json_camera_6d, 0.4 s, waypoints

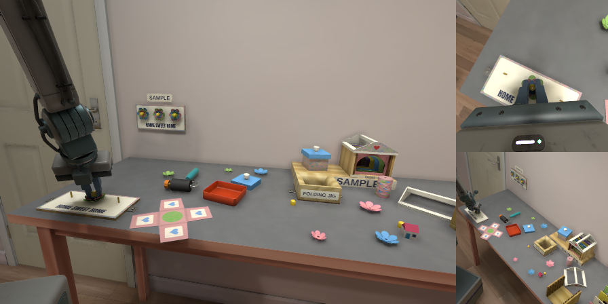R -355 100 590, -18 72 67, 94 -8 34, 13. Base. Camera 294, 2 -96 -26
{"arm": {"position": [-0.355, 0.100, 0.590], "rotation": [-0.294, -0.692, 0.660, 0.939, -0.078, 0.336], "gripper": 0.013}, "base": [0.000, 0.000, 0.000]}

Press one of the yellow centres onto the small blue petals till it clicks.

{"arm": {"position": [-0.355, 0.101, 0.591], "rotation": [-0.295, -0.682, 0.669, 0.938, -0.076, 0.337], "gripper": 0.000}, "base": [0.000, 0.000, 0.000]}
